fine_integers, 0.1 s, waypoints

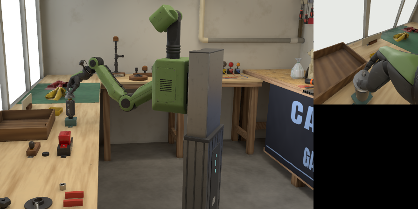R 700 -82 195, 22 44 -87, 91 -43 1, 17, tips 19 25 124, 17 69 125, 6 45 62, -10 43 56. Base. Camera -541 1480 565, 40 -89 -22, -91 -41 1
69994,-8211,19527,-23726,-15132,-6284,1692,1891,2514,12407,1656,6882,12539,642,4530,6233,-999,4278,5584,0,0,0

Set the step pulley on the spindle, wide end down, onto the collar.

70000,-8331,19316,-23697,-15054,-6301,1889,1922,2440,12400,1656,7032,12539,640,4532,6224,-1002,4280,5577,-1,0,-1
